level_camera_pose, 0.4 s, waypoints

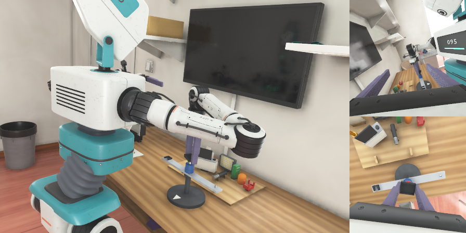R 105 423 960, -1 100 0, 34 1 -94, 48. L -101 203 1244, 69 7 -72, -72 20 -67, 128. Base. Camera 600, 2 26 97, 100 -9 0
R526606490499600500534501406048 L475551561569507428428520433128 B500500500

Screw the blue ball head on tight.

R526606490500600500449500414038
